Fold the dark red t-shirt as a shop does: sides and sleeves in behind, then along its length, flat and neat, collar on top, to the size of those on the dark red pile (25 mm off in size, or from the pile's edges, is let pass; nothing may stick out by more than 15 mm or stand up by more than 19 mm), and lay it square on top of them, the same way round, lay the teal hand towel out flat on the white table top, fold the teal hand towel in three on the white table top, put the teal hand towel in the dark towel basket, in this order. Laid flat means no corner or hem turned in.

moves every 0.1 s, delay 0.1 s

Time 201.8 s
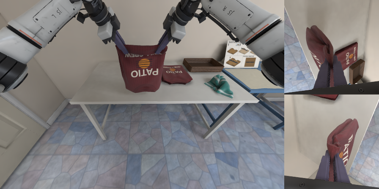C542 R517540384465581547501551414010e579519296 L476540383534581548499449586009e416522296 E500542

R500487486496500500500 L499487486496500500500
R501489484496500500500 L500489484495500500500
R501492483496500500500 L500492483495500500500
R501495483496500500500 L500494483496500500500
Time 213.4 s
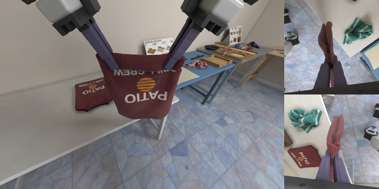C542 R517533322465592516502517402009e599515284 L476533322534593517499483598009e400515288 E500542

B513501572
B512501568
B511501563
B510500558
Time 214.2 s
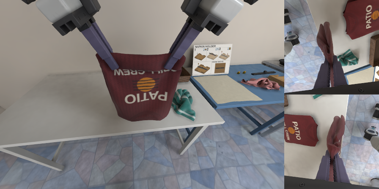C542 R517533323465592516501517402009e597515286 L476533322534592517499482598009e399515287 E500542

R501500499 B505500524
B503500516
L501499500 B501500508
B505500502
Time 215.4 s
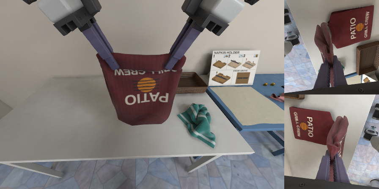C542 R518533322465592516501517402009e597515285 L477533322534593517499483598009e398515283 E500542

B513500500
hold
hold
hold
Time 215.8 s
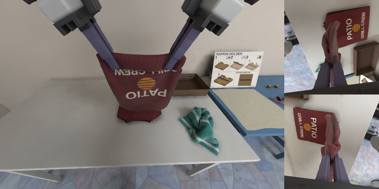C542 R517533322465592516501518402009e596515288 L477533322534593517499483598009e398515287 E500542

L500500501
hold
hold
hold
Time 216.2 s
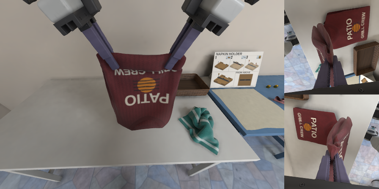C542 R518533322465592516501518402009e597515288 L477533322534593517499483598009e398515286 E500542

hold
hold
hold
hold
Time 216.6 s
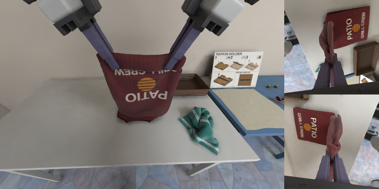C542 R518533322465592516501518402009e597515288 L477533322534593517499483598009e398515286 E500542

hold
hold
hold
hold
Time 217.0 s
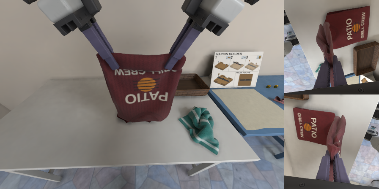C542 R518533322465592516501518402009e597515288 L477533322534593517499483598009e398515286 E500542

hold
hold
hold
hold
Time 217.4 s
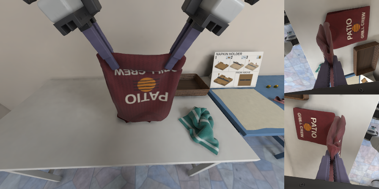C542 R518533322465592516501518402009e597515288 L477533322534593517499483598009e398515286 E500542

hold
hold
hold
hold
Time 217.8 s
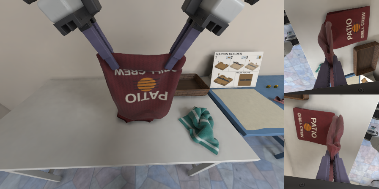C542 R518533322465592516501518402009e597515288 L477533322534593517499483598009e398515286 E500542

hold
hold
hold
hold
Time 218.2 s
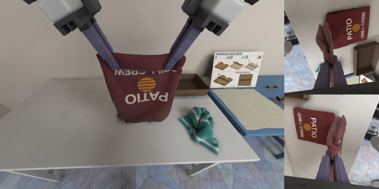C542 R518533322465592516501518402009e597515288 L477533322534593517499483598009e398515286 E500542

hold
hold
hold
hold
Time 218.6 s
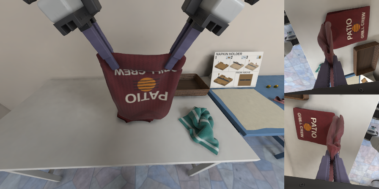C542 R518533322465592516501518402009e597515288 L477533322534593517499483598009e398515286 E500542

hold
hold
hold
hold
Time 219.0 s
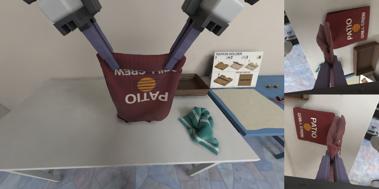C542 R518533322465592516501518402009e597515288 L477533322534593517499483598009e398515286 E500542

hold
hold
hold
hold
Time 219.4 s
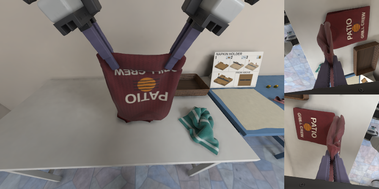C542 R518533322465592516501518402009e597515288 L477533322534593517499483598009e398515286 E500542

hold
B502500501
B513500502
B529500505
B542500507
B546500508
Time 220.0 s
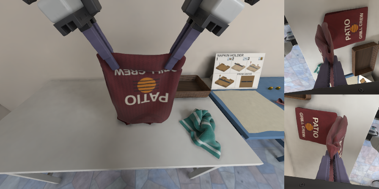C542 R517533323465592517501518402009e597516289 L477533322534592518499482598009e398515287 E500542

B540500507
B525501505
hold
hold
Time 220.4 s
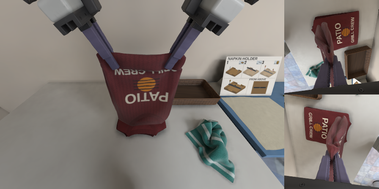C543 R518534322465593515501517401009e596515287 L477533322534593516499483599009e398514285 E500542

hold
hold
hold
hold
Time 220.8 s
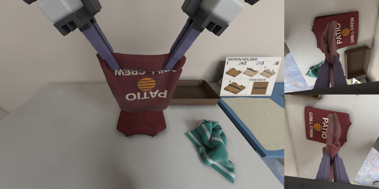C542 R517533322465592516501518402009e596515288 L477533322534593517499482598009e398515286 E500542

hold
hold
hold
hold
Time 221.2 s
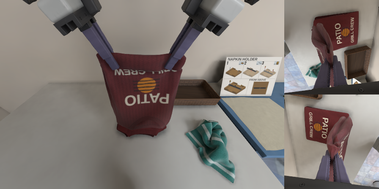C542 R518533322465592516501518402009e597515288 L477533322534593517499483598009e398515286 E500542

hold
hold
hold
hold
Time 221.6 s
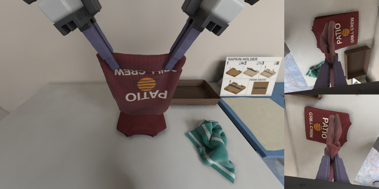C542 R518533322465592516501518402009e597515288 L477533322534593517499483598009e398515286 E500542

hold
hold
hold
hold
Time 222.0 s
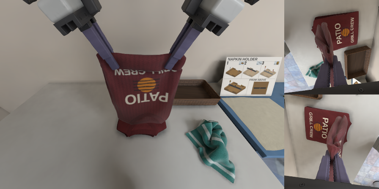C542 R518533322465592516501518402009e597515288 L477533322534593517499483598009e398515286 E500542

hold
hold
hold
hold
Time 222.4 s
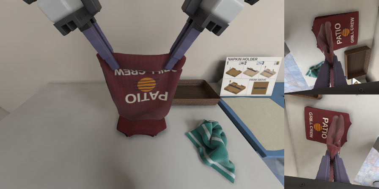C542 R518533322465592516501518402009e597515288 L477533322534593517499483598009e398515286 E500542

hold
hold
hold
hold
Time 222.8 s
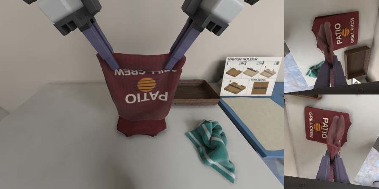C542 R518533322465592516501518402009e597515288 L477533322534593517499483598009e398515286 E500542

hold
hold
hold
hold
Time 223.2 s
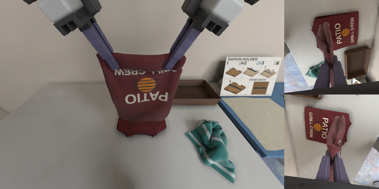C542 R518533322465592516501518402009e597515288 L477533322534593517499483598009e398515286 E500542

hold
hold
hold
hold
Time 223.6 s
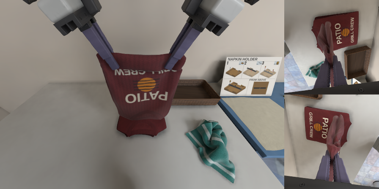C542 R518533322465592516501518402009e597515288 L477533322534593517499483598009e398515286 E500542

hold
hold
hold
hold
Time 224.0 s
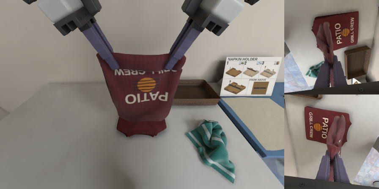C542 R518533322465592516501518402009e597515288 L477533322534593517499483598009e398515286 E500542

hold
hold
hold
R500501496 L500501496
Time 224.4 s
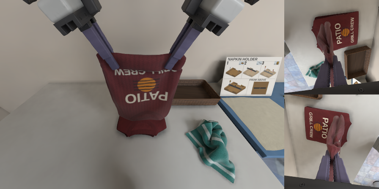C542 R518533322465592516501518402009e597515288 L477533322534593517499483598009e398515286 E500542

R500502491 L499502491
R500502489 L499502490
R499502489499500500500 L499502490499500500500
R499502490 L499503490
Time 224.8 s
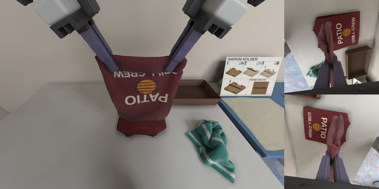C542 R517534320465592516501518402009e598516287 L476534319534592517498482598009e397515286 E500542

R500502490 L499502491
R500502490 L500502490
R500502490 L500502490
R499502490499500500500 L499502490499500500500
